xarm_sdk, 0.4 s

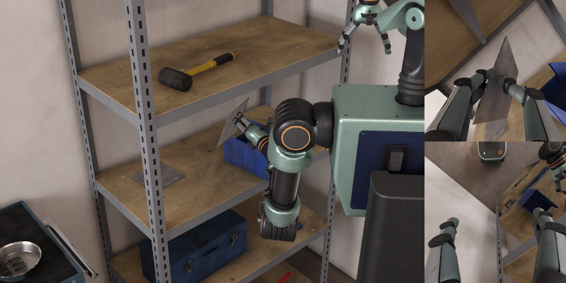R 624 20 514, 0 0 -100, 0 100 0, 126, tips 0 -75 146, 12 74 147, -12 74 147. L 625 403 259, 80 58 14, 50 -52 -69, 0, tips 0 11 144, 12 -5 147, -12 -3 145. Camera -1004 289 1153, 85 11 -52, 11 -99 -3
right.set_servo_cartesian([624.4, 19.5, 514.5, 180.0, -0.2, 180.0])
right.set_gripper_position(850)
right.move_thumb(0.0, -74.9, 145.6)
right.move_index(11.5, 73.6, 146.7)
right.move_middle(-11.5, 73.6, 146.7)
left.set_servo_cartesian([624.9, 402.9, 258.8, -78.5, -45.0, -62.5])
left.set_gripper_position(0)
left.move_thumb(0.0, 10.7, 144.2)
left.move_index(11.5, -5.3, 147.4)
left.move_middle(-11.5, -3.4, 145.0)

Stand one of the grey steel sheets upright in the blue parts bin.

right.set_servo_cartesian([623.8, 19.5, 514.9, 180.0, -0.2, 180.0])
left.set_servo_cartesian([702.4, 354.0, 282.2, -91.1, -62.1, -45.5])
left.move_thumb(0.0, -12.3, 132.3)
left.move_index(11.5, 21.3, 130.4)
left.move_middle(-11.5, 12.8, 135.9)
